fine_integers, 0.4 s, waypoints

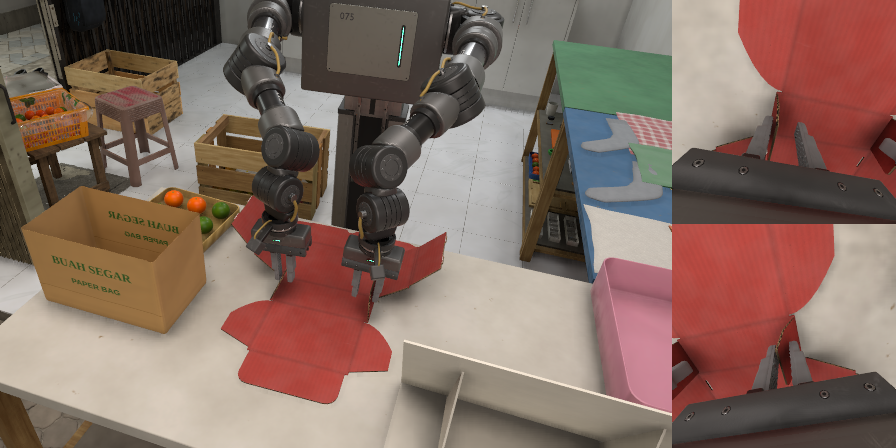R 645 -68 821, -2 6 -100, -5 -100 -6, 17. L 655 106 821, -4 -6 -100, -5 -100 6, 32. Base. Camera 1446 167 1533, -81 -14 -57, -21 98 6
64546,-6789,82091,-30780,759,387,1655,65480,10557,82070,30792,-826,-518,3182,0,0,0

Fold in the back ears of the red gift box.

64549,-8788,80891,-30654,770,960,1620,65587,12374,80902,30664,-888,-1094,1383,1,0,1
